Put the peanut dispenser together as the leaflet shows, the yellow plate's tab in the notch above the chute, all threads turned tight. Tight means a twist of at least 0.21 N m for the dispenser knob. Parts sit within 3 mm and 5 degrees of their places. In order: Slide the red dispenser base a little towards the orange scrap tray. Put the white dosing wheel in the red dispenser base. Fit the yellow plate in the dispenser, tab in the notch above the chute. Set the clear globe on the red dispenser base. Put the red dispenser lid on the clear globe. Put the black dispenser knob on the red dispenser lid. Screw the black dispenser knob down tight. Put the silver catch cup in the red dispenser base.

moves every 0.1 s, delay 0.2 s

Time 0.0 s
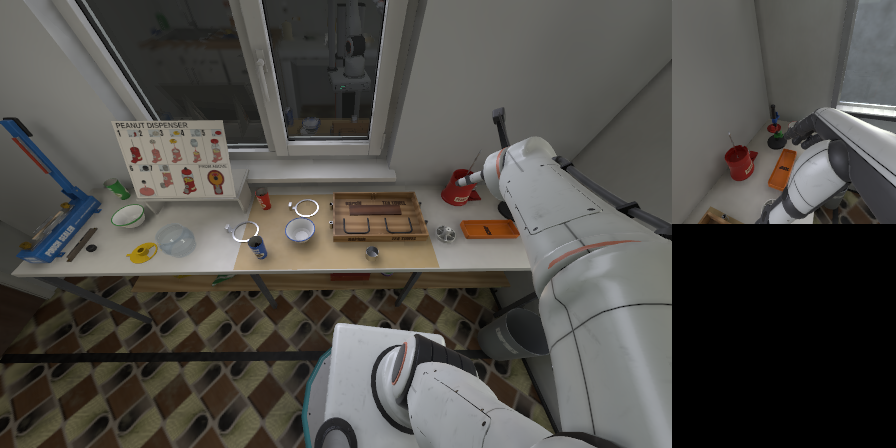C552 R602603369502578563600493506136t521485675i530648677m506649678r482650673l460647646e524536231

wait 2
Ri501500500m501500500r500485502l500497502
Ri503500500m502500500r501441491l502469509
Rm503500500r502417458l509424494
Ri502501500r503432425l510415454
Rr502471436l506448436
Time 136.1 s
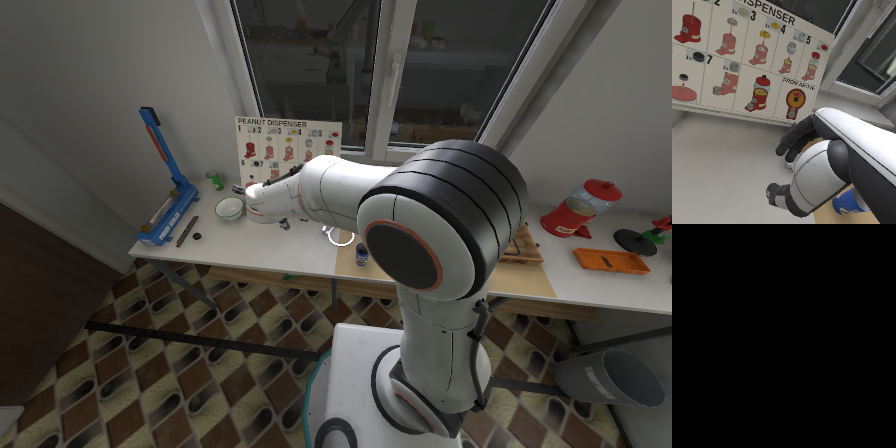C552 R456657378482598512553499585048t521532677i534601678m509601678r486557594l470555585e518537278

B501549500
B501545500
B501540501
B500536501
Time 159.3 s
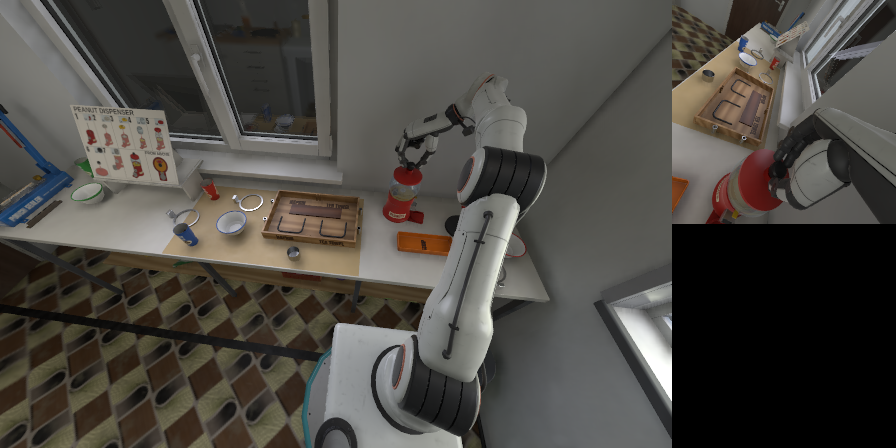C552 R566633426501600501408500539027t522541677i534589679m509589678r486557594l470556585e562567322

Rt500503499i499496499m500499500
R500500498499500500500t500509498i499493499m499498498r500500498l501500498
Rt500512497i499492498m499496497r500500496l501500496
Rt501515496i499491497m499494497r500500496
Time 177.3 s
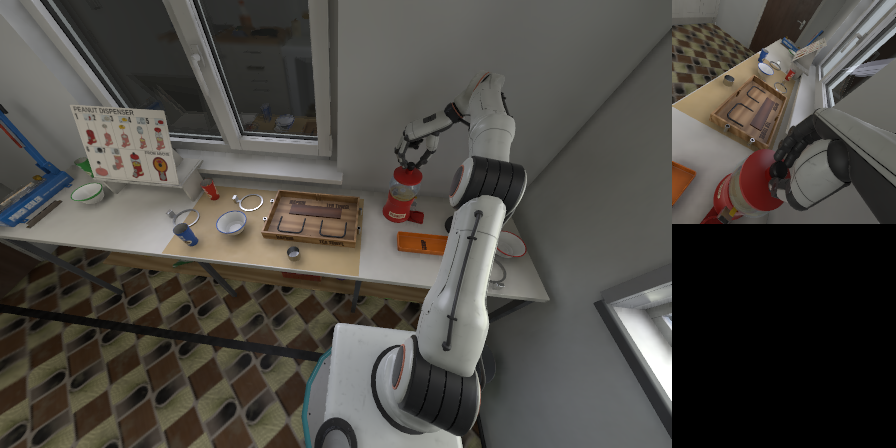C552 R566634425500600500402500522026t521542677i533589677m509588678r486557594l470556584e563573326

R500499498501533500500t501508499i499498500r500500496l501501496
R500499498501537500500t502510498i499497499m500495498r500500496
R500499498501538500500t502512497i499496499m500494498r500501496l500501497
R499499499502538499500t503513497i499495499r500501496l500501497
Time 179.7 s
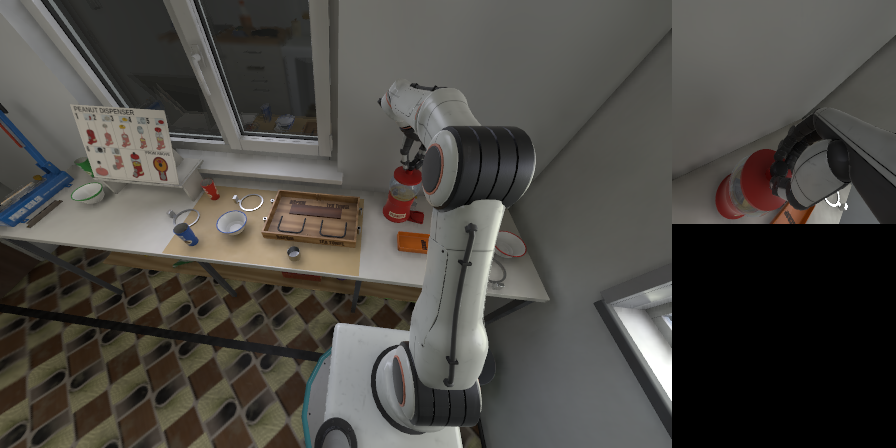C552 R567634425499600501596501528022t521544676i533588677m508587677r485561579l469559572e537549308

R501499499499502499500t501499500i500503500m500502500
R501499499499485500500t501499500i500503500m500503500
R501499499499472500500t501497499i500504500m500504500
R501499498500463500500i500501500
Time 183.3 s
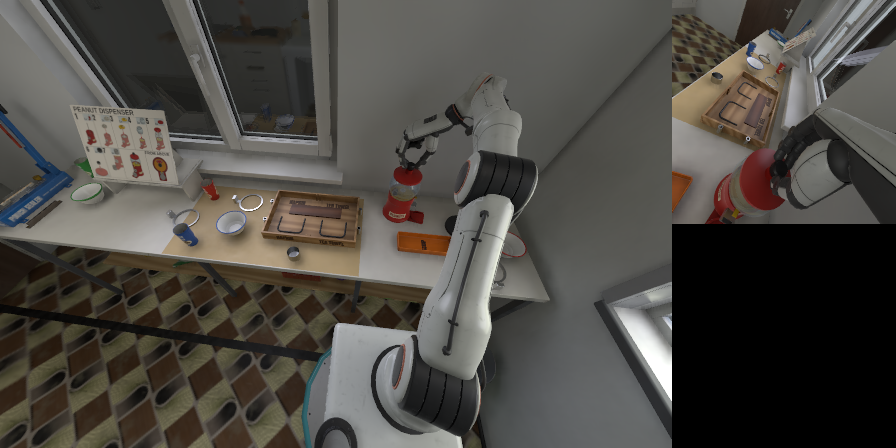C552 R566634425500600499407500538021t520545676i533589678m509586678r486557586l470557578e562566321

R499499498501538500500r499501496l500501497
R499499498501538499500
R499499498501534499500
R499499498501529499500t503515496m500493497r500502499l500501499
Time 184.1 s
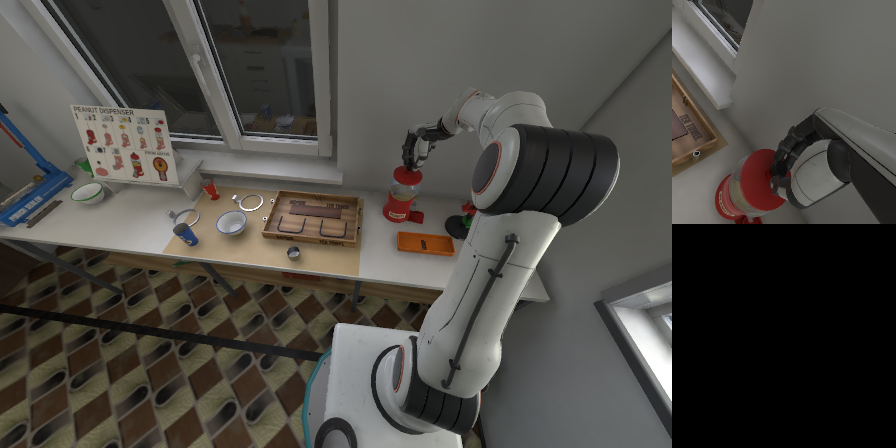C552 R567634426499600499478501598021t520544676i533589678m509585678r486559580l469559573e549543298

R499499499500523499500
R499499499500523499500
R499500499500523499500
R499500499500523499500
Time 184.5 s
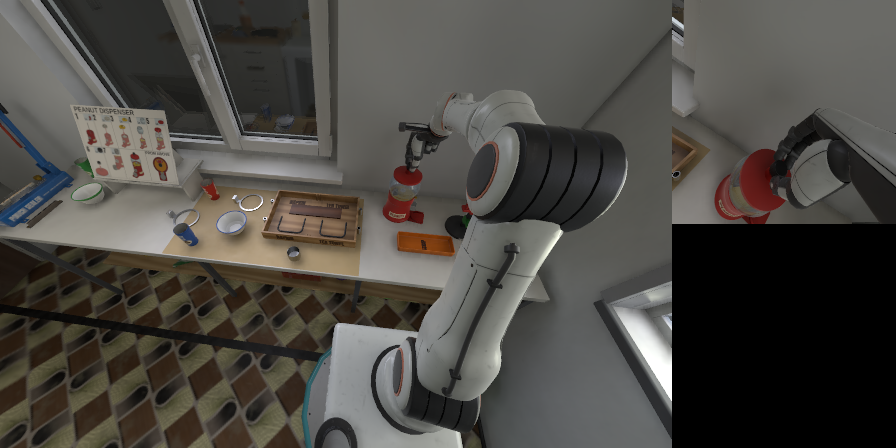C552 R567634426499600500514501599021t520544676i533588678m509585677r485561579l469560572e545541294

R499500499500523499500
R499500499499525499500
R499500499499530499500
R499500499499536499500
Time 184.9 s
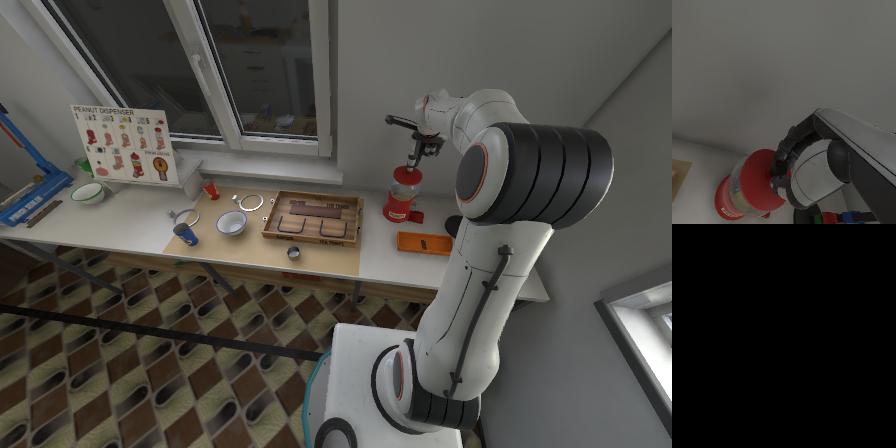C552 R567634425499600500551500586021t520544676i533588678m509585677r485561579l469560572e542541295

R500499499499540499500
R500499500499542499500
R500499500499541499500t502509498i499496499m500497499
R501499500499537499500t500501500i500499500m500499500
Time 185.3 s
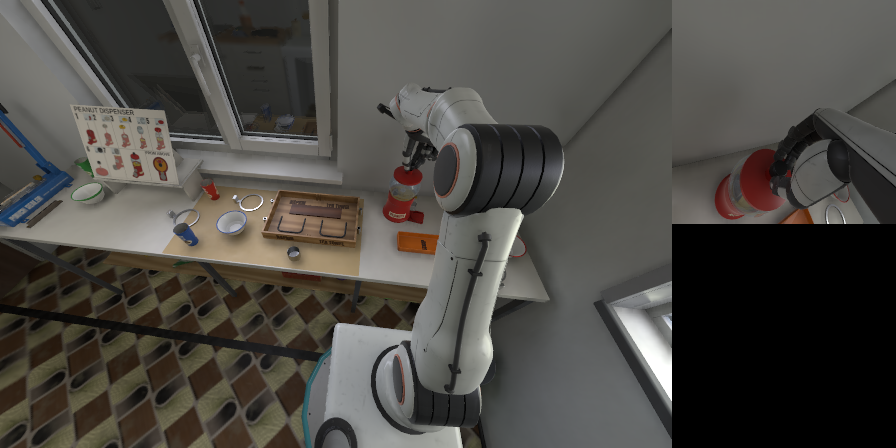C552 R567634425499600501586501550021t521544676i533588678m509585677r485561579l469560572e538545303

R501500499499527499500t501500500i500501500m500501500
R500500499499510500500t501499500i500502500m500502500
R500499499499493500500t501499500i500503500m500502500
R501499499499478500500t501498500i500504500m500503500
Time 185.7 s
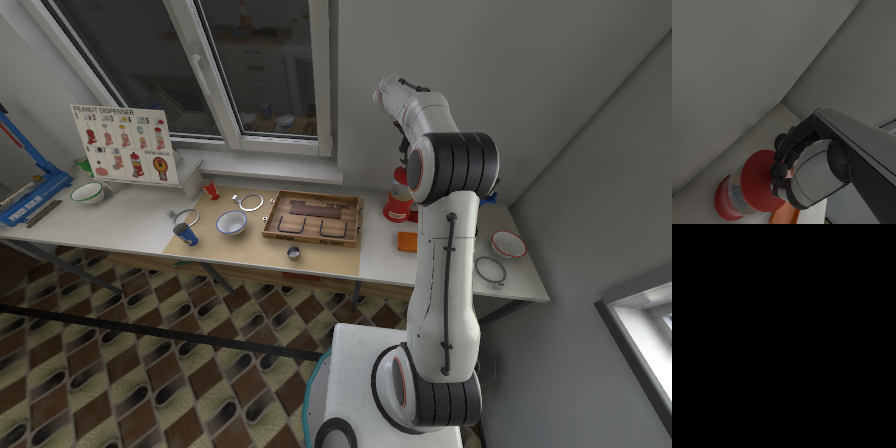C552 R567634425500600501600500503023t519542677i533588678m509586678r485561579l469560572e536555316

R501499499500468500500t501495500i500506500m500508500r500499502l500499502
R501499498501461500500i500504500r500499505l501497507
R500498498501458500500t501498500r500498505l500498505
R500498498501459501500r500497509l501498507
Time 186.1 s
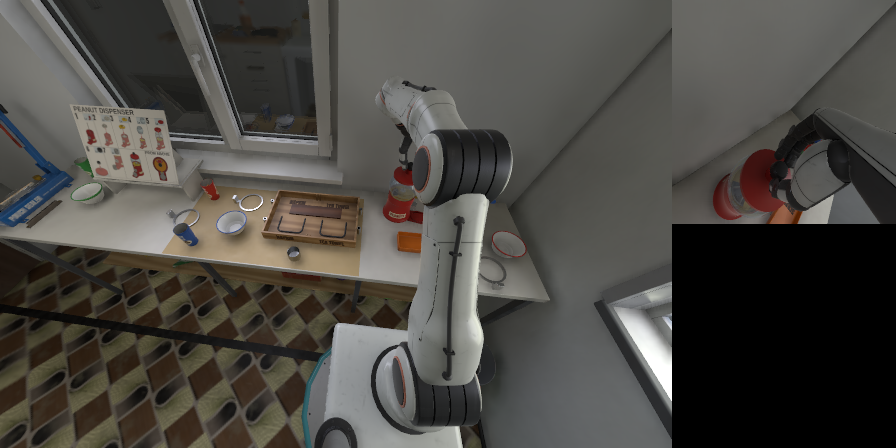C552 R567634425500600499597500526031t520539677i533593678m509591678r485561580l469559573e537550310

R500498499501462501500r500498507l501499506
R500498499502468501500r500501505l502498504
R500498499502473501500r500500503l501500502
R501498499502476501500l501500501
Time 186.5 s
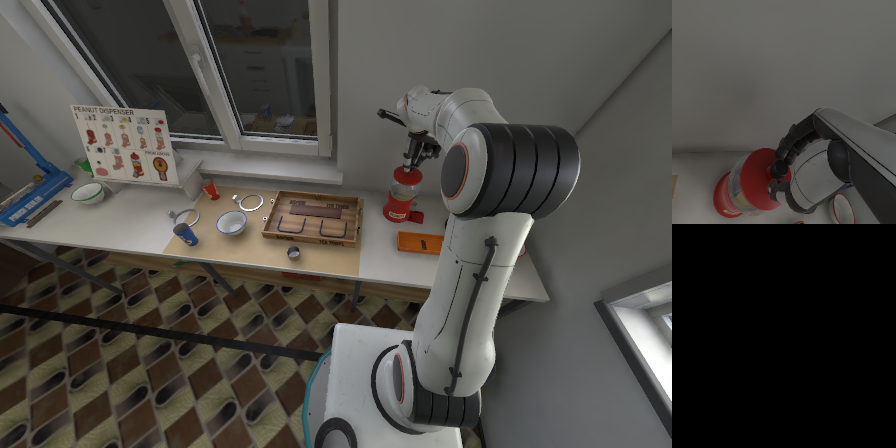C552 R567634425500600498569501572037t521537677i533595678m509595678r486558589l469556581e540542298

R501498499501477501500r500499502l500500501
R501498499501478501500
R501499499501478501500
R501499499501478501500
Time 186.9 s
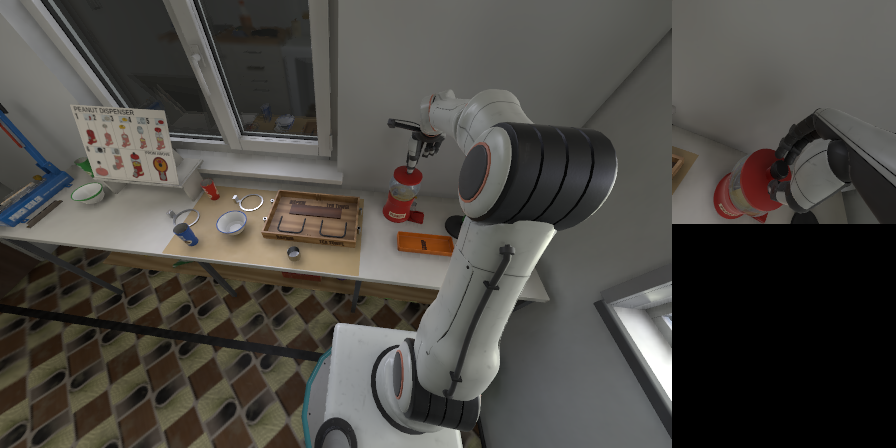C552 R567634425501600499530501595037t521537677i533595678m509595678r486557593l470555584e543541295

R501498499501478501500
R500498499500477502500
R500499499500475502500
R500499500500473501500
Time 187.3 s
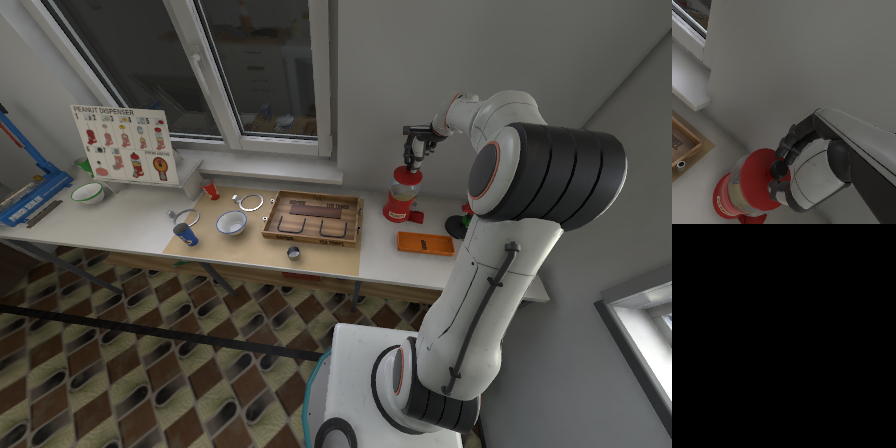C552 R567634425501600500497500600037t521537677i533595678m509595678r486557593l469555584e547542296

R500499499500470501500
R499499499500467502500
R500499499500464502500t500505500i500497500m500497500
R500499500500462501500t500506500i500496500m500495500
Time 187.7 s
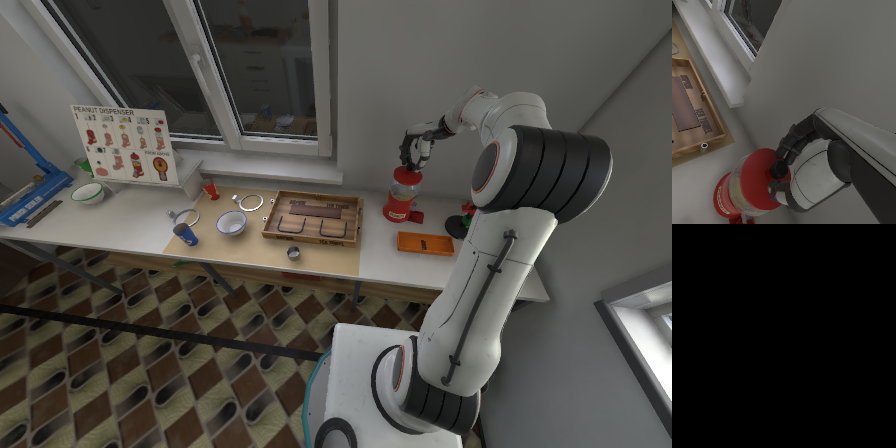C552 R567634425501600500457501590037t521537677i533595678m509595678r486557593l469555584e552546302

R500499500499462501500t500506500i500496500m500495500
R499499499499465501500t500505500i500496500m500495500
R499500499498468501500t500500499i500496500m500495500
R499499498498476501500i500495500m500495500
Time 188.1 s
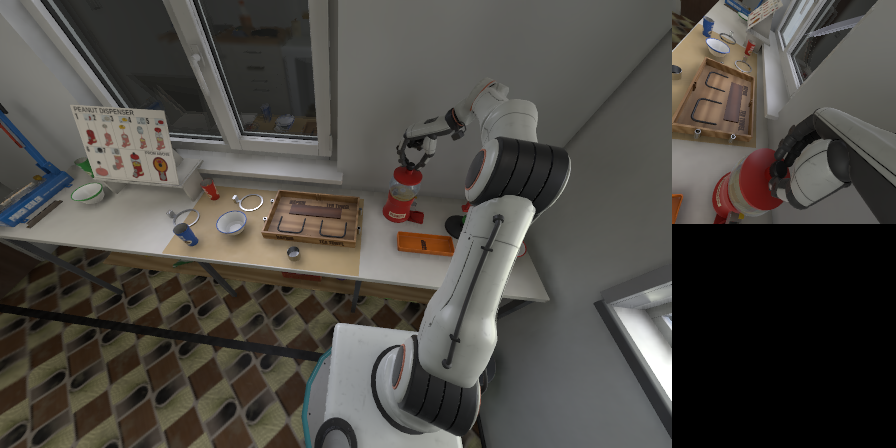C552 R567634426501600501420500560029t521542677i533592678m509592678r486557593l469555584e560558315

R499500499498488501500t500505499i500499500m500499499
R499499498499497501500t500512498i500498499m500498499r500500497l501501498
Rt501517496i499495498m499495497r500500496l501501496
Rt501517495m499494497r500500496
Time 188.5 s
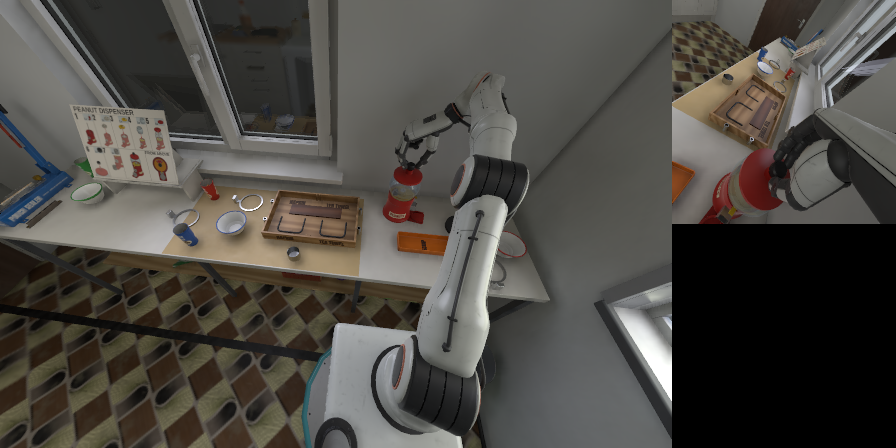C552 R566634425500600501402500522025t522542677i534589678m509587678r486557593l469555584e563573326

R498500498499505500500i499493498m500493497r500500496l501501496
R498499498500516500500t501516496r500500496l501501497
R498499498500526500500r500501496l501501497
R499499498500533500500t503516496r500501496l500501497
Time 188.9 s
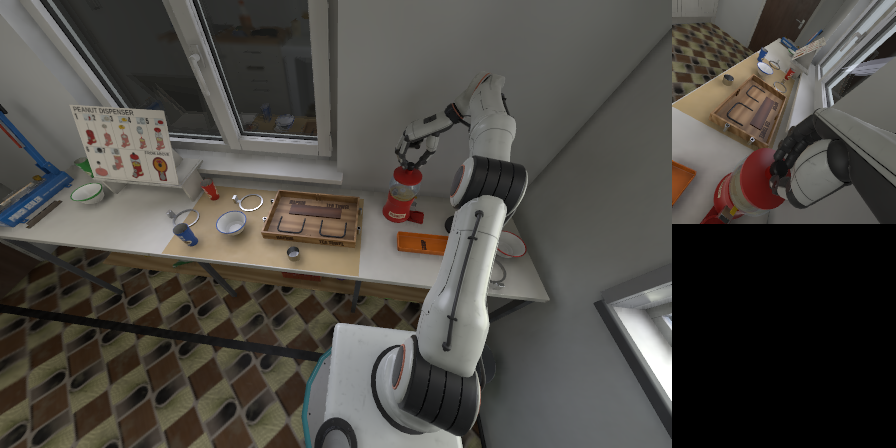C552 R567634425500600500403500523022t522545676i534589678m508588677r486557589l470556581e563572325

R499499498501537500500
R499499498502538500500r500501496l500501497
R499499498501538500500
R499499498501537499500t504516496r499501497l500501497
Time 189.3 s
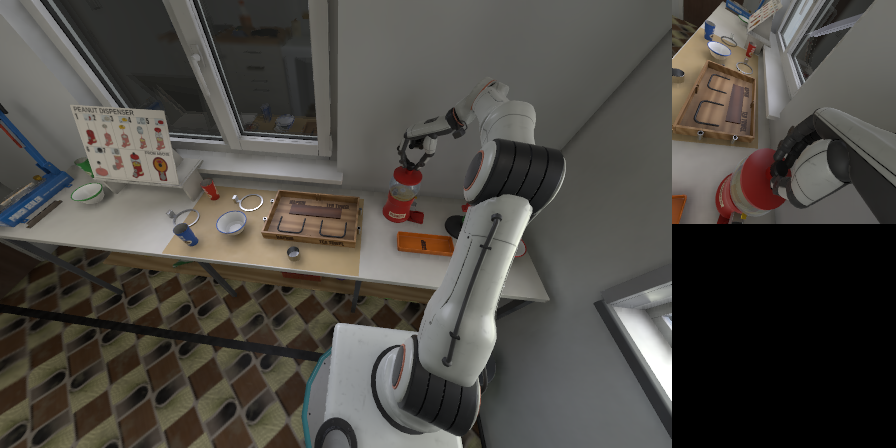C552 R567634425500600498424501565022t520545677i534588678m509588677r486558584l470558576e558556313

R499499499501532499500
R498499499502527499500r499502498
R499500499501525499500
R499500499501525499500
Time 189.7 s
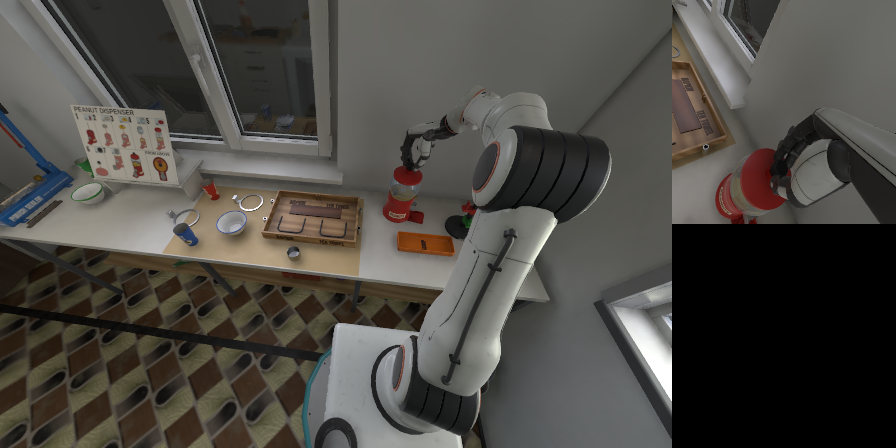C552 R567634425499600499463501593022t521545677i534588678m509588678r486559580l469559573e551545301

R499500499500524499500
R499500499500523499500
R499500499500523499500
R499500499500523499500
